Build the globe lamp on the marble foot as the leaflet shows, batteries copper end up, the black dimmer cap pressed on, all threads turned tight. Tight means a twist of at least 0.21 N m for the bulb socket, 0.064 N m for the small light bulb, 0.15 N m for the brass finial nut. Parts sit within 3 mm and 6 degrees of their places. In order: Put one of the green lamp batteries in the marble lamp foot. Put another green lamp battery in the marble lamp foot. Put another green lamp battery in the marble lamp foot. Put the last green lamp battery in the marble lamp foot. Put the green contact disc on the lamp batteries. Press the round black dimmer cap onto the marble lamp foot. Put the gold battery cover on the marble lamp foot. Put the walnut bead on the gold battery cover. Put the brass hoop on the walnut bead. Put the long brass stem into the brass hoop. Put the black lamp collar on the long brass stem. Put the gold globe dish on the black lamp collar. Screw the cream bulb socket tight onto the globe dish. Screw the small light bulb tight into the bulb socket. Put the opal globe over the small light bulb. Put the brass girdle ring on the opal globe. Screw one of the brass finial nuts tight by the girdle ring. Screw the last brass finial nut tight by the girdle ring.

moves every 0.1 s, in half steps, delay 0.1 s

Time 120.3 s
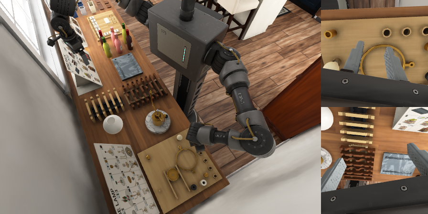C560 R394667421500600500428500569110e402588482 L556745324520598505520500402038e585642297

R500498500e504502501 L500498500e502498500
R500490500e504492501 L500490500e502490500
R500472500e502476500 L500472500e500474500
R500456500e500458500 L500456500e500458500
R500452502e500454500 L500452502e500452500
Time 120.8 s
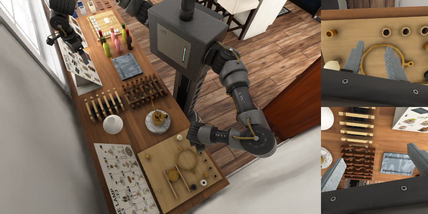C560 R394665421500600500428500569110e403586482 L556743324520598504521500402038e585640297

R500454502e500454500 L500456502e500454500
R500466500e498464500 L500466500e498464500
hold
L500498500
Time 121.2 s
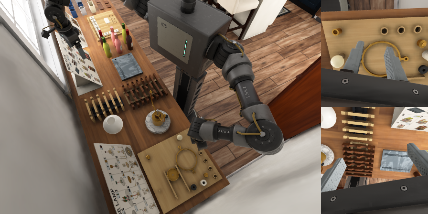C560 R394656422500600500428500569110e403577482 L556734324520598504520500402038e585631297

hold
hold
hold
L498496509500500500493
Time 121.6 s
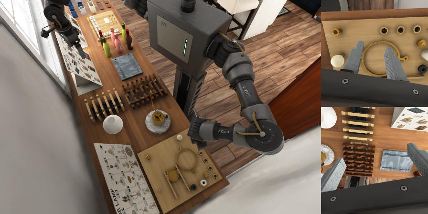C560 R394656421500600500428500569110e403577482 L556734324520598504520500402038e585630297

L495498520
L488516544
L482538568e441548496
L478552586500498500500e424574502
